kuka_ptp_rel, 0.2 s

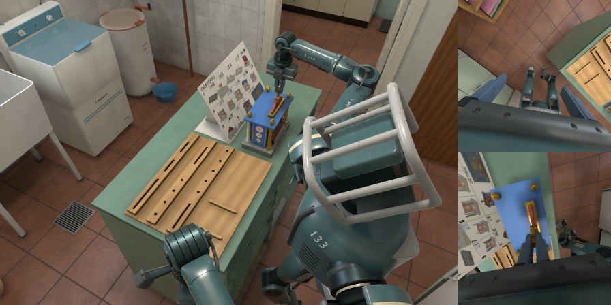R joints 71 134 -71 92 -77 94 -99, 81 -668 283, 0 -1 -100, -86 50 -1, 7. L joints 132 38 -102 102 -55 97 -116, 391 146 400, 0 0 -100, 0 -100 0, 110. Torso joints 435. Base. Camera 331 391 1108, -3 -66 -75, -100 5 -1

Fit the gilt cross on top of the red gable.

R: PTP_REL {A1 -0.19, A2 -0.01, A3 0.43, A4 0.02, A5 0.12, A6 0.25, A7 0.14}
R: GRIP(0.5)
L: PTP_REL {A1 0.01, A2 0.07, A3 0.00, A4 0.03, A5 0.00, A6 0.01, A7 -0.03}
